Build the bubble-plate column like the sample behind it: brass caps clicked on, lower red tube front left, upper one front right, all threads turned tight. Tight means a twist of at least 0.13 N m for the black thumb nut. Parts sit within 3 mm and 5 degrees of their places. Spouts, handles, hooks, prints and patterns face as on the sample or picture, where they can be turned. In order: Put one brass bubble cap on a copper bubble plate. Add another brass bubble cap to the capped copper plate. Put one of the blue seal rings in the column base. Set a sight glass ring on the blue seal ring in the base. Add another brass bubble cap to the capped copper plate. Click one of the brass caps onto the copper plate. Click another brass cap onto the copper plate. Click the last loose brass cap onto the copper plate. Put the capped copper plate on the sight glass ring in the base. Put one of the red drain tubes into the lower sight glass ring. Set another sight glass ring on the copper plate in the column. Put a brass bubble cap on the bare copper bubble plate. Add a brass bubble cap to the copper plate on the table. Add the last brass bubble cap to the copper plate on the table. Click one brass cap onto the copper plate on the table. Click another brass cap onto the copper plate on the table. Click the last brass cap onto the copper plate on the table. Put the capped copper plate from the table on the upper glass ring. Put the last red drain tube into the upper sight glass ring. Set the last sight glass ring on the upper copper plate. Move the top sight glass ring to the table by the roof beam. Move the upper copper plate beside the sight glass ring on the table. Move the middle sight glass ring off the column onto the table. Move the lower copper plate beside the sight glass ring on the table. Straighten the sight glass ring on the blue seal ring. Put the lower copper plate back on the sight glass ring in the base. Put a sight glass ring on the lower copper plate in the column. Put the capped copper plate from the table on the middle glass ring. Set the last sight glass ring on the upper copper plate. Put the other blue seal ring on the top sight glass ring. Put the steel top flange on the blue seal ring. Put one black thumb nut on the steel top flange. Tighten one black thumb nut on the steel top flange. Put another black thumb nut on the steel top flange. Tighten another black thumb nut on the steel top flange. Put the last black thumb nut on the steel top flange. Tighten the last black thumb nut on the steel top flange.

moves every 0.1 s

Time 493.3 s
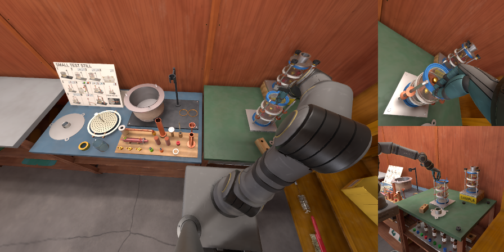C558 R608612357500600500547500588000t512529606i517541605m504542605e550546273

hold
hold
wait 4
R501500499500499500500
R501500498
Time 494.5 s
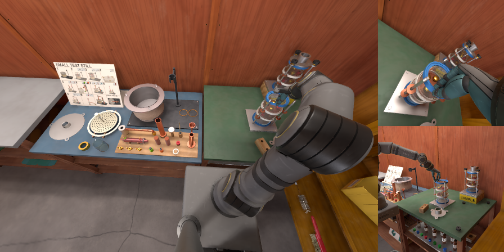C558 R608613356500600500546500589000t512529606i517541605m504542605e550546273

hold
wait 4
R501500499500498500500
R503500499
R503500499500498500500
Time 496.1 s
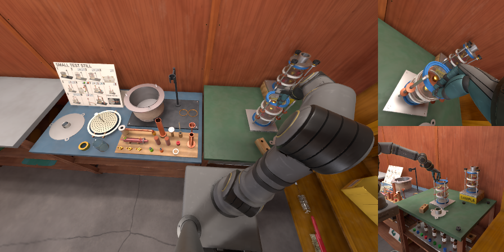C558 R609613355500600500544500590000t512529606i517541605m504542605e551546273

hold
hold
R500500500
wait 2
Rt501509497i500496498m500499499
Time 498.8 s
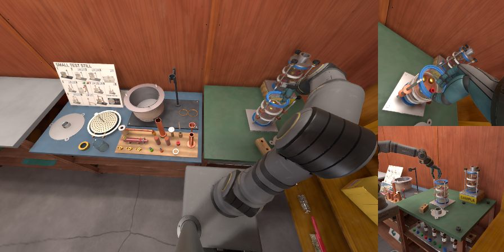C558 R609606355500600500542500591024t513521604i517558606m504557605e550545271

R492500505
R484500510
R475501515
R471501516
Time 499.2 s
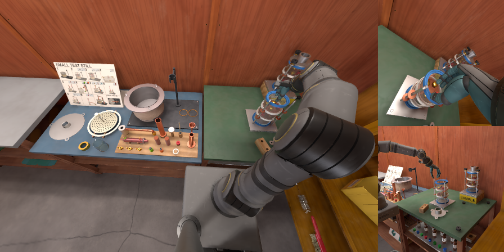C558 R604606357500600500542500591024t513521604i517558606m504557605e549545271

R470503516
R472506515
R480514512
R488520507
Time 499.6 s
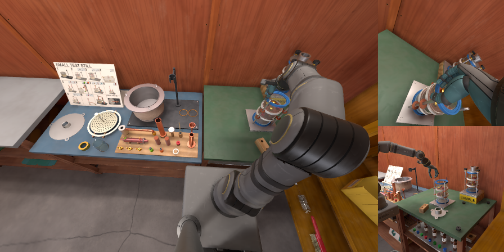C558 R594609363500600500542500591024t513521604i517558606m504557605e547545271

R496523503
R499522501
R502515500
R504509500
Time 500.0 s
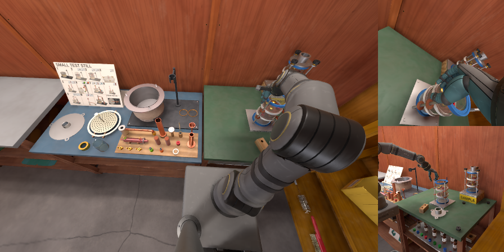C558 R593616363500600500542500591024t513521604i517558606m504557605e548546273

R505503500
R505501501
R504499501
R504499501
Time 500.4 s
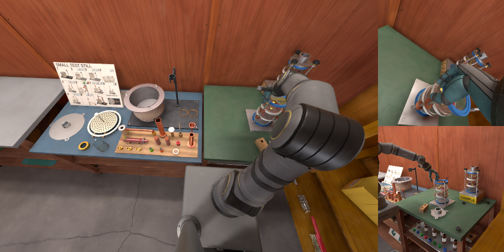C558 R595616363500600500542500591024t513521604i517558606m504557605e549546274

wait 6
Rm499501500
hold
hold
R497496500t500495500i500505500m500506500
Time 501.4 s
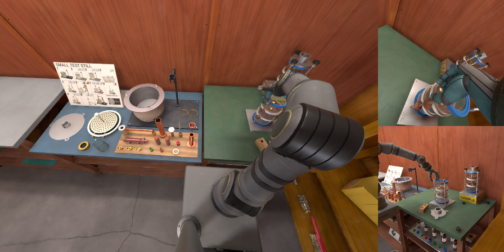C558 R595616363500600500542500591024t513521604i517558606m503558605e549546274

R494491500t500489500i500511500m500513500
R494481500t500484500i500515500m500517500
R498473500t500482500i500517500m500517500
R505468498500499500500t500481500i500518500m500516500
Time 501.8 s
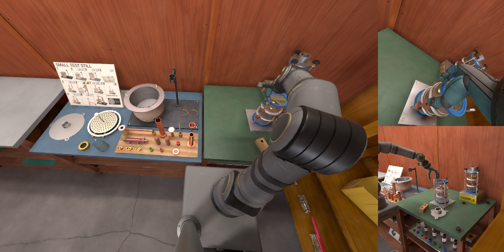C558 R594611363500600500542500591054t513507605i517573606m503574605e548545272

R512469496500497500500t500484499i500515499m501514500
R523478491500494500500i500509499
R531487488499491500500i500504499
R535494486499490500500m500502500
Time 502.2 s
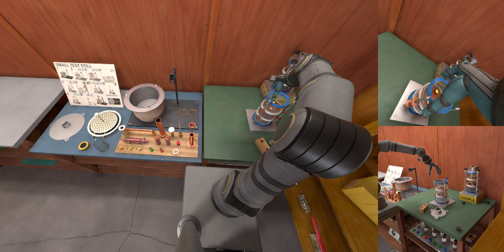C558 R600602360500600500537500593081t513491604i517587605m504588605e549545271

R534496486500490500500
R528498489500493500500
R520498492500495500500
R511499496500497500500
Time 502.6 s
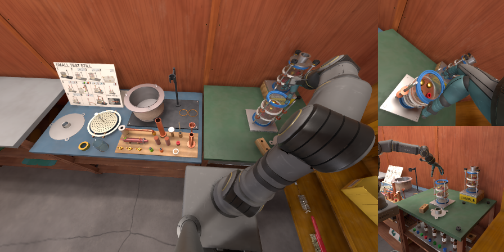C558 R610601356500600500527500596081t513491604i517588605m504589606e552546274

hold
hold
hold
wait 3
R500493500t500499500
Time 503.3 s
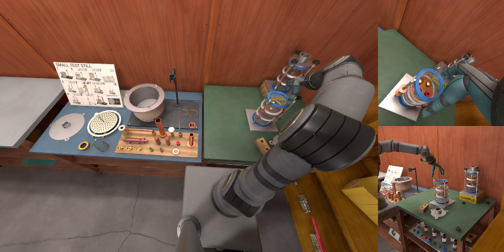C558 R611601355500600500526500597081t513491604i517588604m504589606e553546274

R501488498500501500500
R505489490500503500500
R511497480500505500500
R518508469500507500500
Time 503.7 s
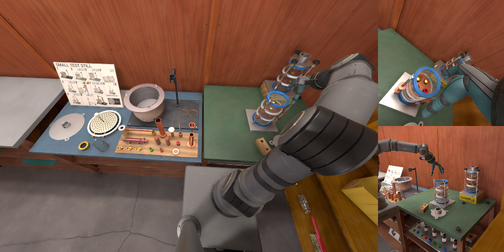C558 R614598351500600500530500595081t513490603i517588604m504589606e552546272

R524518461500508500500
R527527458
R529534459500504500500
R529540464
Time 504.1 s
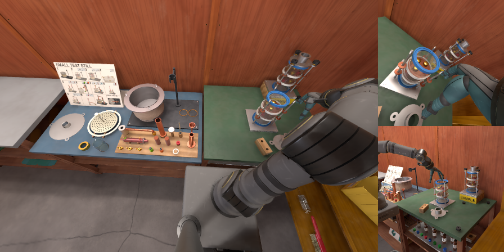C558 R623608337500600500536500593081t513490603i517588604m504589606e552545269

R528546468499500500500
R524551474499498500500
R521554479499497500500e526509508
R516555485500497500500e527510508
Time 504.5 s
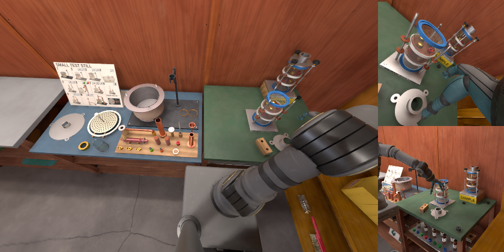C558 R631626327500600500534500594081t513490603i517588604m504589606e559547271

R512553489500497500500
R507546494
R504539497
R501528499
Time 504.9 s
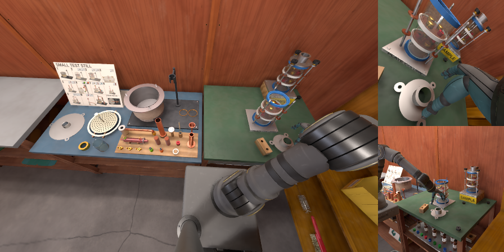C558 R634642325500600500532500595081t513490603i517588604m504589606e567551274

R501519500
R500509500
hold
hold
R500500501
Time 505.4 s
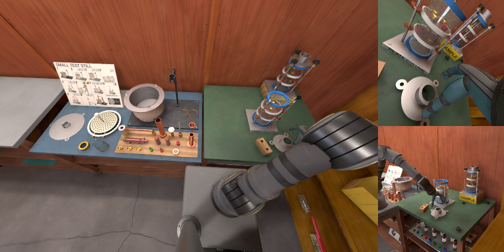C558 R634646325500600500532500595081t513490603i517588604m504589606e570553275

hold
R500500501
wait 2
R500509501t500506501i500495501m500496500
R500519501500499500500
R499527501i500495501m500496500
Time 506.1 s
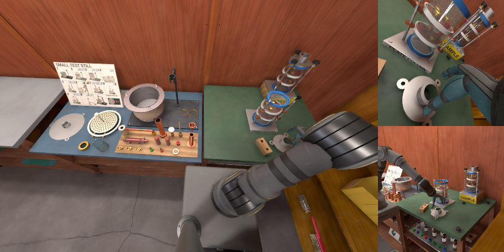C558 R634650325500600500532500595078t513494604i517584606m504585606e571554275

R500527500i500495500m500496500
R499523501t500502501m500496500
R500517500m500496500
R500510500t500502500i500497500m500495500
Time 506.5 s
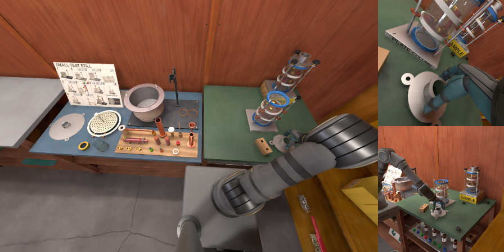C558 R634657325500600500531500595070t513497605i517579606m504581605e576557276

Ri500496500
Rt500501499m500495500
Rt500502500i500496500m500495500
Rt500504500i500496500m500495500
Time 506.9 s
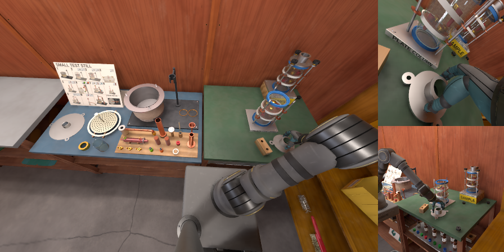C558 R634658325500600500531500595064t513499605i517575606m504576605e577557276

Rm500495500
Rt500503500i500496500m500495500
Rt500503500i501496500m500495500
Rt500503500i501496500m500495500
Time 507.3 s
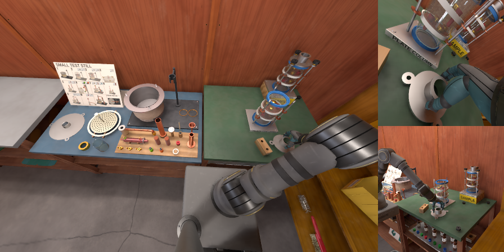C558 R634658325500600500531500595054t513503605i518570606m504569606e576557276

Ri500496500m500495500
Rt500503500i500495500m500499500
Rt500503500i500495500
Rt500503500i500499500
Rt500501500i500498500m500498500
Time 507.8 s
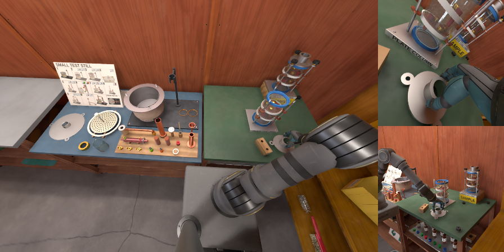C558 R634658325500600500531500595048t513506605i518566606m504567606e577557276

Rt500512500i499491499m500495499
Rt501522497i499484497m500491498
Rt502527495i499482495m500490497
Rt501526495
Rt501526494i500481495m500488497
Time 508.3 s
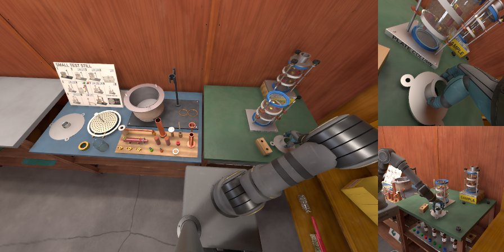C558 R634658325500600500531500595042t514510605i517563605m504565605e577557276

hold
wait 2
R499499501
hold
hold
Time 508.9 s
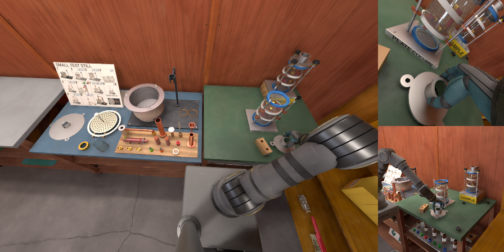C558 R634658325500600500531500595041t514510604i518563605m503564605e577557276

R500499501
hold
hold
R500495500
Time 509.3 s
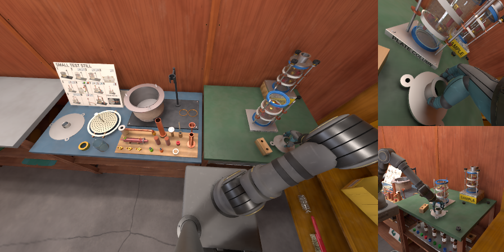C558 R634658325500600500531500595041t514510604i518563605m503564605e577557276

R500490500
R500487500
R500487500
R499489501t500526495
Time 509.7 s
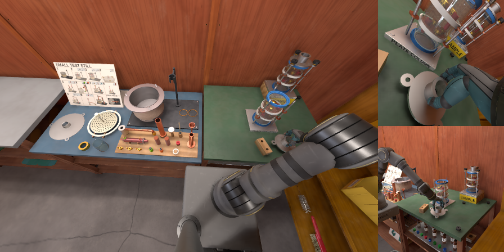C558 R634655325500600500531500595041t513510604i518563605m503565605e575556276

hold
hold
R500497500
hold
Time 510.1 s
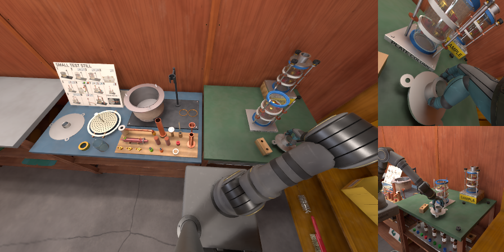C558 R633654325500600500531500595041t512510604i518563605m503565605e574555276

hold
R500498500
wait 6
R499489500
R500478500
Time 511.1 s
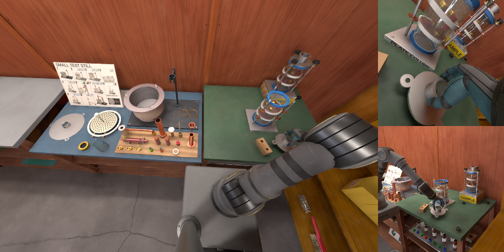C558 R634653325500600500531500595041t512510604i518563605m503565605e574555276

R500462501500499500500
R500450502500498499500
R500439504500497499500
R500433506500497499500
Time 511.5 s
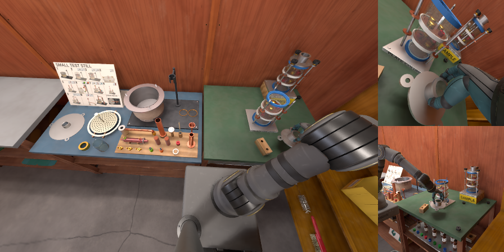C558 R634638326501600500530500596041t512510604i518563605m503565605e567551274

R498431509501496499500
R496432512501495498500t503526495
R494433517501494498500
R491436523501493498500
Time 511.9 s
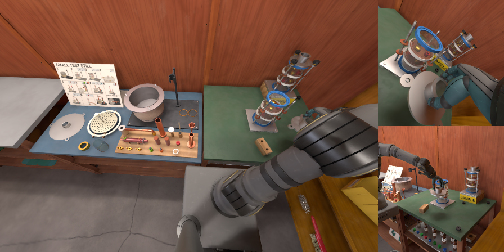C558 R633617329502600501525498597041t512510604i518563605m503565605e560548271

R486441531501491498500
R480449538501489497500
R475460546501487497500
R471472551502486497500
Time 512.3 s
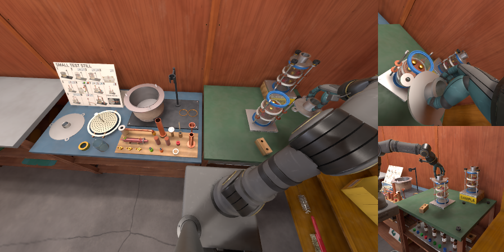C558 R627596342506600503512497599041t513510604i518563605m503564605e558547272

R468487554502485498500
R468499552502485498500
R472510544501486498500
R479516533501489499500
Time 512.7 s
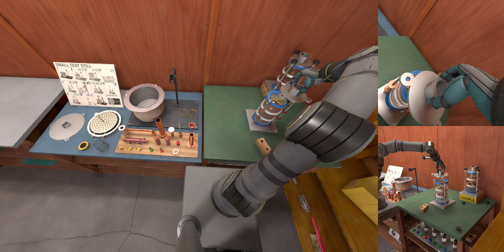C558 R617594358507600505496495600041t513510604i518563605m503564605e560550278

R487517520501493499500
R493514511
R497508504
hold
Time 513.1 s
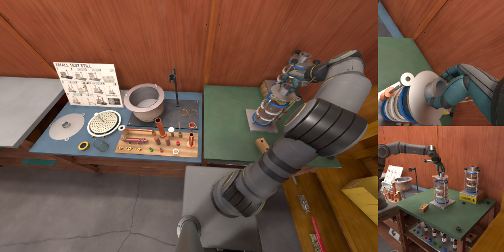C557 R612599366508599507487494599041t513510604i518563605m503564605e560550281

hold
hold
hold
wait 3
R500500499500499498500
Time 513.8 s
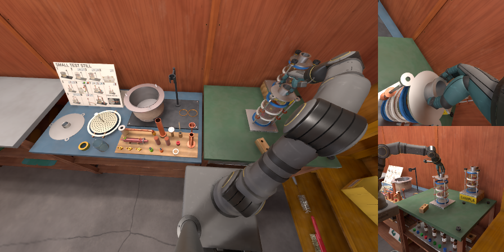C557 R612600366508599507487494599041t513510604i518563605m503564605e560550281

R501502499501498496500
R500503499501498495500
R500503500
Rt500526495i498482496m501489497
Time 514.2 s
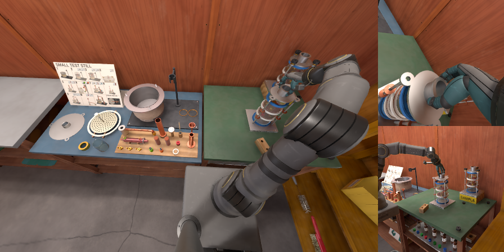C558 R613602366512599508485494599041t514510604i518563605m503564605e560550280

hold
hold
hold
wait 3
R500499500500499499500
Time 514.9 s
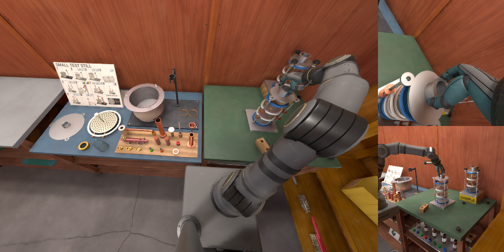C557 R612602366512599508485494599041t513510604i517563605m504564605e560549280

R499500499500499497500
R498502499
R498502499501500498500
R499502500
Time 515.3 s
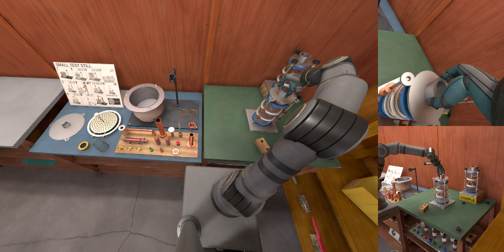C558 R613604366515599508484494599041t513510604i517563605m504564605e560550280

R500502500
R500501500
R500500500
hold
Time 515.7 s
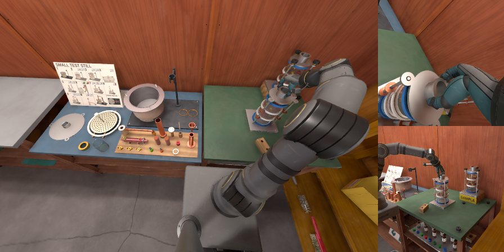C557 R612604366515599509484494598041t513510604i517563605m504564605e559549280

hold
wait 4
R500499500
R499501500500500499500
R499503500
